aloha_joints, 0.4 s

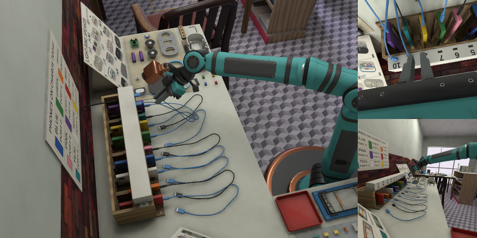R joints 44 4 97 38 46 -56, 676 -462 1017, 72 -8 -69, 11 99 0, 13. Camera 889 310 1964, -21 -55 -81, -92 39 -3
[0.773, 0.066, 1.688, 0.656, 0.809, -0.982, 0.12]

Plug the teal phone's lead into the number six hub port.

[0.750, 0.023, 1.870, 0.759, 0.732, -1.137, 0.00]
